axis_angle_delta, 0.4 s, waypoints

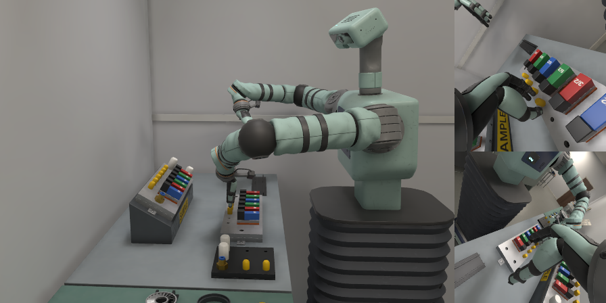R 377 -301 218, 0 0 -100, -28 96 0, 80, tips 13 -7 104, 18 86 105, 4 86 105. L 426 -33 72, 2 -2 -100, 1 100 -2, 25, tips 12 -21 104, 18 -58 105, 3 -58 106. Base. Camera 344 1320 549, 7 -97 -22, -100 -7 0

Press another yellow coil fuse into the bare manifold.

right position: 0.0 0.1 0.0; rotation: -0.98 -0.18 -0.10 0.1; gripper: 8.1; thumb: 0.0 -0.1 0.0; index: 0.0 0.0 0.0; middle: 0.0 0.0 0.0
left position: -1.8 10.5 2.6; rotation: 0.55 0.82 0.16 0.6; gripper: 2.6; thumb: 0.0 0.1 0.0; index: 0.0 -0.1 0.0; middle: 0.0 0.0 0.0
base: 0.0 0.0 0.0
